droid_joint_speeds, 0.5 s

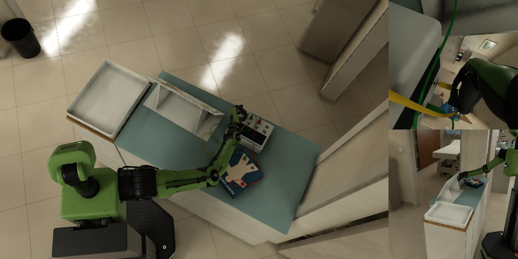R joints 9 47 48 12 -31, 526 -675 936, 48 -83 -28, 87 50 3, 0, tips 16 38 105, 19 53 107, 7 44 63, -10 42 56. Torso joints 800. Base. Camera -233 -281 2526, 39 -7 -92, -9 -100 3

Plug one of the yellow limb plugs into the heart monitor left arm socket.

[0.06, -0.02, -0.08, 0.02, -0.03, 1.00, 0.002, 0.006, -0.006, 0.003, -0.006, -0.006, 0.000, 0.002, -0.001, 0.000, 0.002, -0.003, 0.000, 0.000, 0.000, 0.000]
